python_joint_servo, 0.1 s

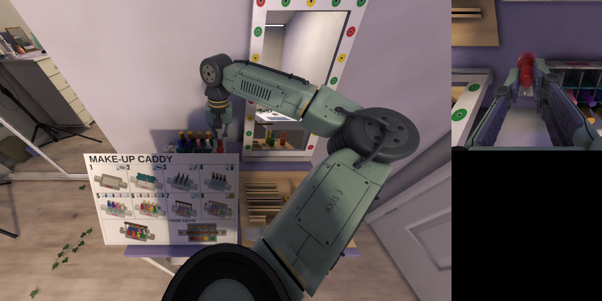R joints 55 111 -76 107 114 -97 56, 672 24 183, 0 -1 -100, 0 100 -1, 16. Torso joints 600. Base. Camera 238 0 553, 72 0 -70, 1 -100 0
arm.servo_j([0.954, 1.934, -1.326, 1.865, 1.989, -1.690, 0.978])
arm.gripper.move(0.016)
torso.move(0.600)
base.move(0.000, 0.000, 0.000)

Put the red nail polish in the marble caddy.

arm.servo_j([0.792, 1.950, -1.370, 1.778, 1.979, -1.678, 1.043])
arm.gripper.move(0.011)
